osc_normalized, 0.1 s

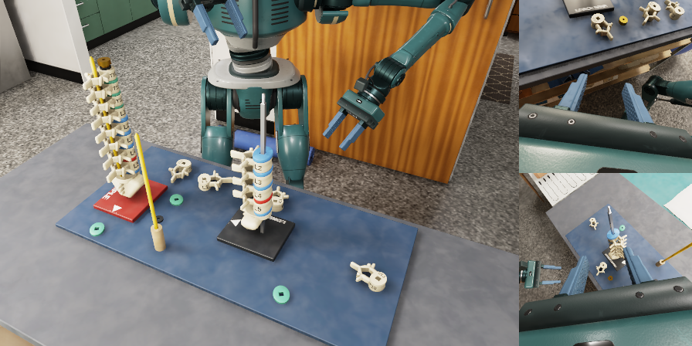R 456 -60 421, 60 40 -69, 56 -83 1, 54. L 356 199 112, 35 -62 -70, -87 -49 0, 55. Base. Camera 1246 -26 701, -79 3 -61, 3 100 0

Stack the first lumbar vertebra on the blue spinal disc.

[-0.019, -0.011, -0.091, -0.001, 0.000, -0.114, 0.02, 0.000, 0.000, 0.000, 0.000, 0.000, 0.000, 0.00, 0.000, 0.000, 0.000]
